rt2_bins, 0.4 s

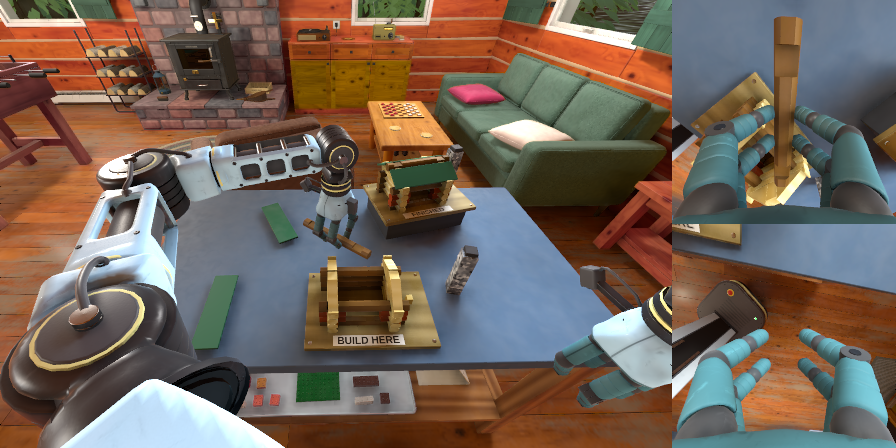R 425 -118 191, 0 0 -100, 78 -62 0, 31, tips 19 -24 131, 19 24 131, -19 24 131, -19 -24 131. L 462 344 129, 0 0 -100, 100 9 0, 16, tips 18 17 130, 19 -16 130, -19 -17 130, -19 16 131. Base. Head 40 42. Camera 118 55 573, 57 48 -67, 64 -77 0

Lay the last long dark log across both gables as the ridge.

0 128 128 128 128 128 128 185 128 128 128 128 128 128 128 128 128 128 128 128 112 88 148 128 128 187 251 128 128 128 128 128 128 128 128 128 128 128 128 128 128 128 128 128
